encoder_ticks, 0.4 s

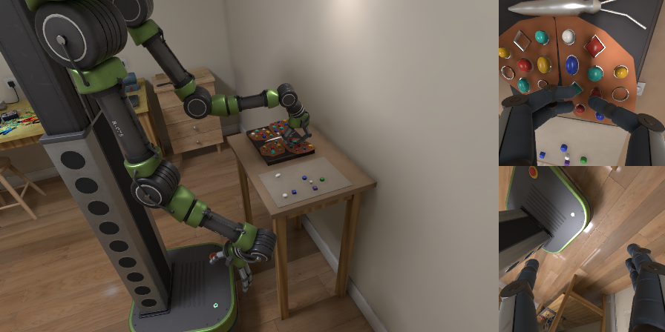R joints 17 0 57 15 -112 24, 257 -248 631, -29 8 -95, 73 -63 -28, 126, tips 0 -75 146, 12 74 147, -12 74 147. L joints -3 16 78 -6 -64 -168, 599 202 822, -17 -3 -99, 98 14 -17, 16, tips 0 17 129, 12 -16 130, -12 -17 131. Torso joints 675. Base. Camera 329 -868 1505, 5 81 -58, 99 -12 -9
2242,2048,2699,2221,776,2318,126,0,-75,146,12,74,147,-12,74,147,2017,2235,2932,1981,1315,137,16,0,17,129,12,-16,130,-12,-17,131,675,0,0,2048

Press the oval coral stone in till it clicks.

2241,2051,2695,2221,777,2319,126,0,-75,146,12,74,147,-12,74,147,2018,2248,2876,1980,1354,142,19,0,18,130,12,-16,130,-12,-17,131,675,0,0,2048
